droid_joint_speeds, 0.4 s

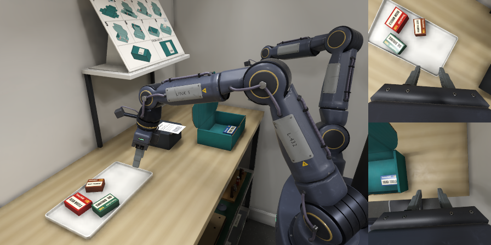R joints -10 2 -44 92 -3 63 -36, 396 -463 129, 28 5 -96, 0 -100 -5, 41. L joints -33 41 -40 70 -2 61 25, 612 200 94, 27 12 -96, 38 -93 -1, 48. Torso joints 373. Base. Camera 178 729 528, 41 -81 -42, -90 -45 -1

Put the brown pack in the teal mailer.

[0.00, 0.00, 0.00, 0.00, 0.00, 0.00, 0.00, 0.63, 0.54, 0.29, 0.04, -0.70, 0.14, 0.22, -0.08, 0.56, 0.000, 0.000, 0.000, 0.000]
